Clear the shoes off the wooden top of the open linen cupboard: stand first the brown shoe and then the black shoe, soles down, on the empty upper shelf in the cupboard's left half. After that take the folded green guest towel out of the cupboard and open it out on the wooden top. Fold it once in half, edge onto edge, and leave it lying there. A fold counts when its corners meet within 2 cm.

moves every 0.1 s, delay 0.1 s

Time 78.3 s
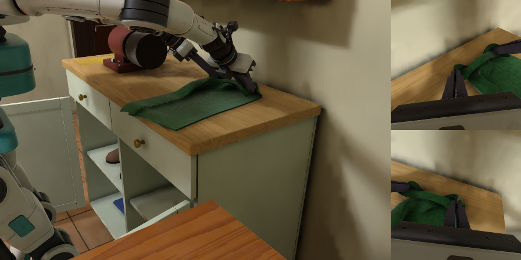C524 R547588520550568553573499432019e480517422 L521588557572568513517500401004e400532567

R504503495 L497503508
R506503494 L496502511500500500539
R509503491 L493499511
R510502489499500500506 L489494508500500500531
R509501486499500500500e500496496 L484484498
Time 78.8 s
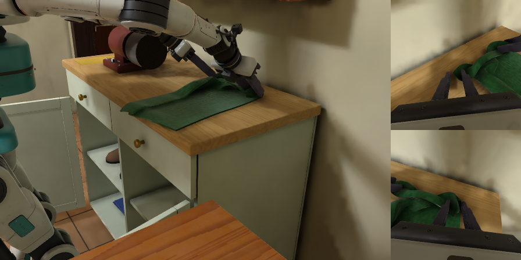C524 R550588517550568554573500432042e479517421 L518588562572568512517500401052e397532573

R506497485499500500509e499493491 L480476486500499501507e491488518
R495488484 L477476482500495505500
R482479486499500500508 L475479482499491508500
R476474486499503502500 L476485485499489511500
R474477485497506505500 L478491489499487512500
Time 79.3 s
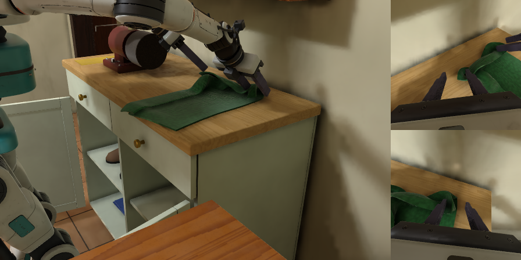C524 R547582509550569552572499431059e477512410 L506577554565573518526501403060e396525576

R478484485495508508500 L480494491498486513500
R482489484494511510500 L480495492498486513500
R484492484493512511500 L480495491498486512500
R484494484493512511500 L480495491498486511500
R484495485493512511500 L481496491497485511500
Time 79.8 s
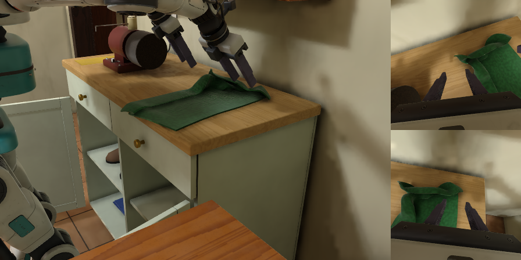C524 R536575500547581535558502419059e476506408 L495573549541587529550506413060e403519566

R485495485493512511500 L483497491495484509500
R486495486494512511500e501488507 L486497491494484506500
R485496487495513510500 L488499492493484504500
R486497488497514510500 L491501492491484502500
R488499489499515509500 L493503492491484501500
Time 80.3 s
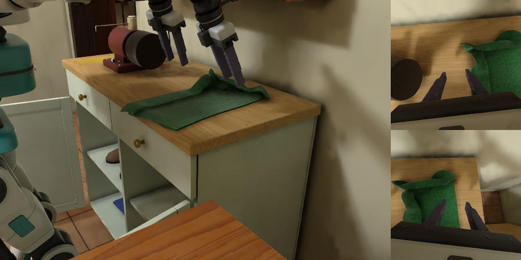C524 R528572492535592516536502407059e477502412 L487572544520594528573505432060e407517559

R490501491500515508500 L494503492491484500500
R490501493501515507500 L494502493491484499500
R491502494502516507500 L494502494491485499500
R492503495503516506500 L495503493491485499500
R492503495503516506500 L496503492491484499500
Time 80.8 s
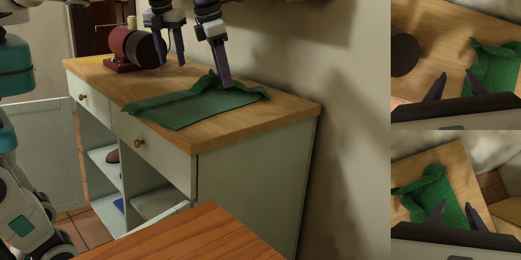C524 R523572487525596509506508400059e477502412 L483573540514598516590494457060e406520560

R492503495503515506500 L495502492491484499500
R492502495503515506500 L495502492490484499500
R492502496503516506500 L495502493490484499500e495507509
R493502496503516506500e499498498 L495502493491485499500e495506509
R492503495503516506500 L496502493491485499500
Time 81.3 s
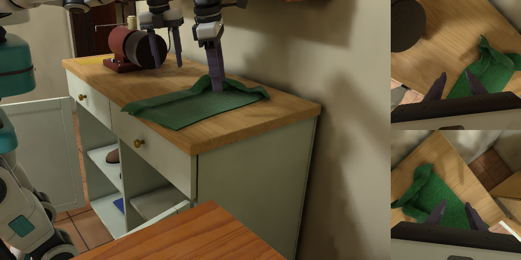C524 R518574485516598508475512404059e477502410 L481574536514599502598486488060e404524564

R492502496503516506500 L496502491491484499500
R492503496503515506500 L495502492491484499500
R492502496503515506500 L496502493491484499500
R492502496503516506500 L496502493490484499500
R492502496503516506500 L496501493490485499500
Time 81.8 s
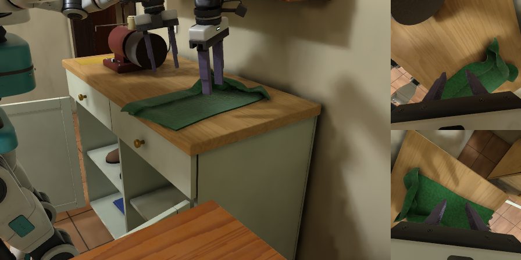C524 R514575482508599511446513417059e476503407 L478575531518598490596485522060e400531568

R492503496503516506500 L496501493491485499500
R492503496503516506500 L496502493491484499500
R492502496503515505500 L497502492491485499500
R494501497502512504500 L497501494492487500500
R496501498502509504500e498498496 L498500496494490500500
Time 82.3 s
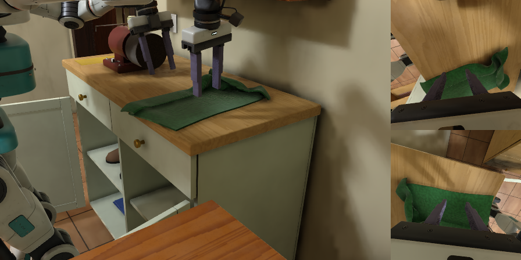C524 R509576480501599515422510438059e474505403 L476576527525595479585489551060e395539571

R498501499501505502500 L499501498
L499501499499499500500
L500500500
hold
R499501500500499501522 L500501499501500500517
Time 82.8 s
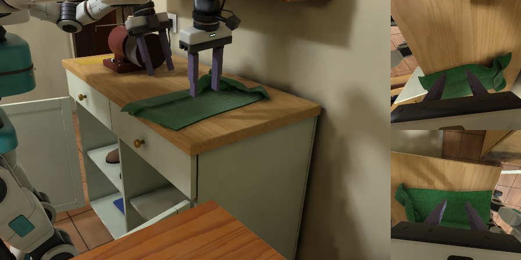C524 R509577480500599516418509443059e474504403 L476576527526594477582491557060e394540571

R498508500498496501500 L499506490501499502500
R496516501497494502540 L499513480502498505540
R495523501496492503540 L499520471502496507535
R495525500495491503540 L499522468502496508525
R496522500496493502528 L499522473502497507500
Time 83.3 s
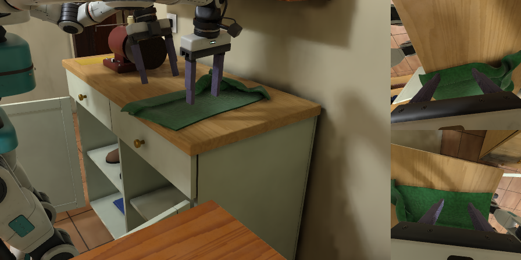C524 R507584480495599510424503435097e476507408 L476583517519596480580496560113e400540562

R498517500498496500500 L499520482502497504500
R500513500 L499516491
R500509500 L499513497
R500505500 L500507500
hold
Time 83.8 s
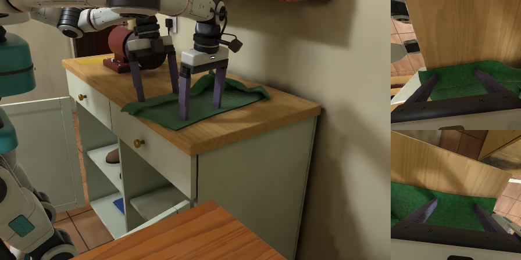C524 R506592480494600507428500431114e477509410 L475591510515597483578499563115e401542557

R500503500500500501500 L500504501500500501500
hold
hold
hold
hold
R498502498500501500500 L497502505500501500500
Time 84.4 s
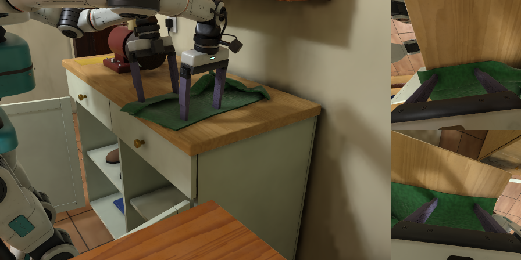C524 R506592480493600507428500431114e477509410 L475591510515597483578499563115e401542556

R496501496500503500500 L493502510
R495502495500503500500 L492502513500501501500
R496502494500503501500 L491502513500502501500
R496502494500503501500 L491502513
R495502494500504500500 L492501513500501501500
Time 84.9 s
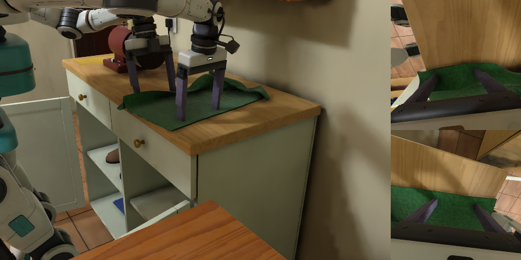C524 R504592478494599508425500434114e476509407 L471591515514597482579499561115e397544562

R495502493500504500500 L492501512
R495502493500503501500 L492501512500501500500
R496502494500503501500 L492501512500502500500
R495502494499503500500e497496494 L492501512
R495502494499503500500 L492501511501501500500
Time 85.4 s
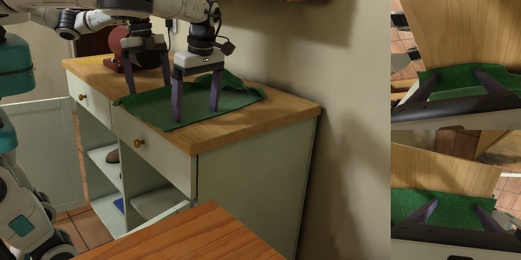C524 R502592475494600508421500439114e475509403 L467591522514597482581500559115e394546568

R495502494500504500500 L492501511501501500500
R496502494 L493501511500502501500
R497502495500503501500 L493501511
R498502497
L499501502
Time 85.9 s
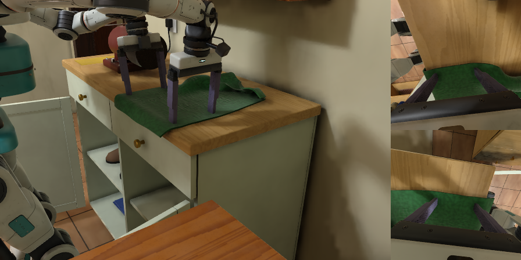C524 R501592473494599508418500443114e474508401 L463591527513597482582500557115e390547572

hold
hold
hold
hold
hold
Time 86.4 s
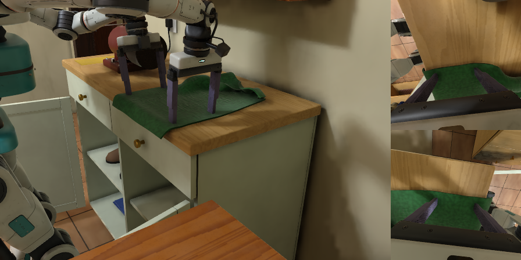C524 R500592473494599509418500443114e473508401 L463592527513597482582500557115e390547572

hold
hold
hold
hold
hold
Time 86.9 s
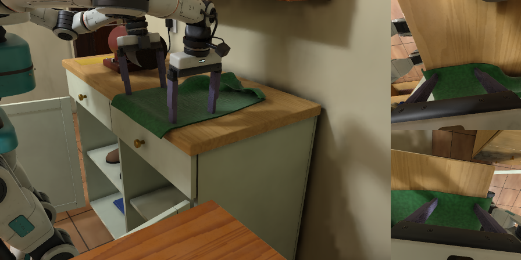C524 R500592473494599509418500443114e473508401 L463591527513597482582500557115e390547572

hold
hold
hold
hold
hold
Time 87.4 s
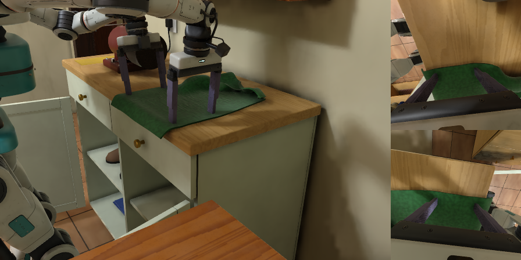C524 R500592473494599509418500443114e473508401 L463591527513597482582500557115e390547572

hold
R502492501499498499500 L501496499
R505484503499495498497 L502491497500500499494e503493502
R507486505499491496500 L504489492498500498500
R508493506498487494500 L505490486496500497484
R508497506497484493500 L506493480493500496500
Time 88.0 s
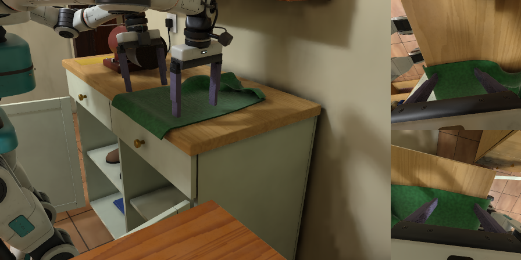C524 R503587475499600506427503432111e474507403 L465587523515597479582499557114e392545572

R508498506497484492500 L507497477492500495475
R508498506497484492500 L507498476492500494500
R508498506497485493497 L508497475491500494490
R508498506497485493500 L508498475491500494500
R508498507497484493500 L508498476491500494490
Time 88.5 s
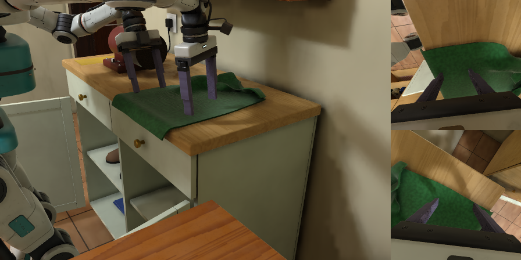C524 R508586478512599502451508413108e476506407 L469586510525590464582500557079e390550569

R508498507498484493500e501494504 L507498476491500494500
R508497507498484493497 L507498476492500494493
R508497507497484493500 L507500478493500494500
R508498507497485493500 L506502481493500495500
R508498507498485493500 L505505486495500497500
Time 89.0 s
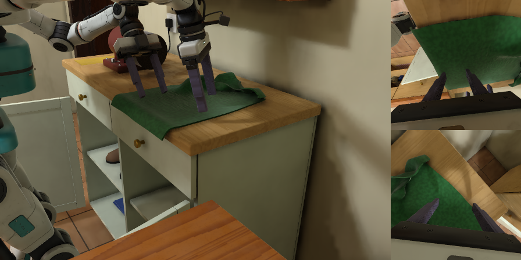C524 R512584482525597502481507402105e477504409 L473586498534580452582500557062e388557565

R508498507498484493496 L504508491
R508498507497484492500 L502508495499500499500
R508498508497485492500 L501508497
R508497510498485492500 L502508498
R508498511500484492500 L502507498
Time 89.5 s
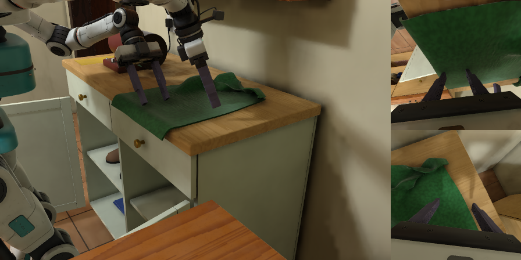C524 R517583487538592508512503401101e477504410 L474590495536579450582500557062e387559562

R508500514501485492500
R508500517501486491500 L500502500500500500497
R508501520503486491500 L500502500500500500496
R508501521504486490500 L500502500500500501508
R508502522505486490500
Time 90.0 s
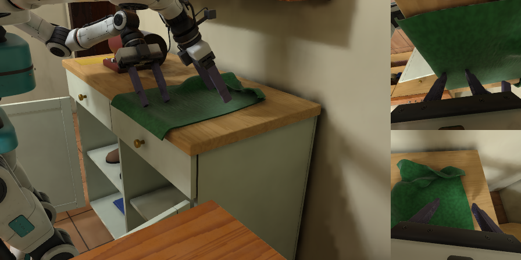C524 R521583497549584523540502408101e477506409 L475591494536579449582500557058e387559562

R508502524506486490500e500503500
R508502524506487490500e501506502 L500502500501500500500
R508501525506487490500e501508502
R508503525506487490500
R507504525505487491500
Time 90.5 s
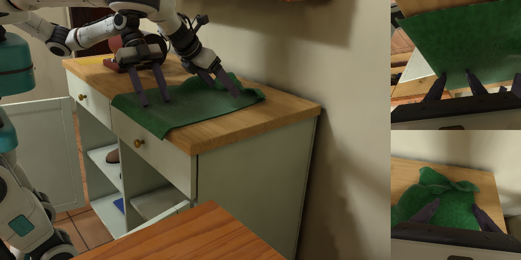C524 R525584510555570545563501422101e477510411 L475591494536579450582499557060e387559562

R508507522504490493500
R509511517503494496500
R509512512502497498500
R508510508
R504506504
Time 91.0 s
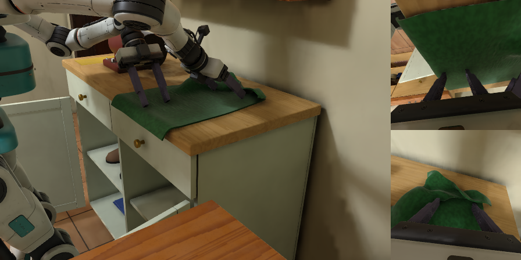C524 R529589519554564554571500430101e479515416 L475591494536579450582499557060e387559562

R501502501500501500497
R500500499500501500496
R500501500500500500508
hold
hold
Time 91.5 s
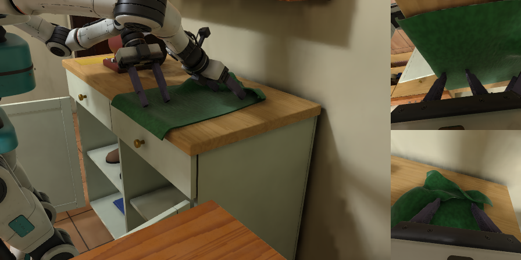C524 R530590519555564554571500429097e479515416 L475591494536579450582499557060e387559562

hold
hold
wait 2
R507500505500500499503
R514500510501501499507
R516501514502501499500
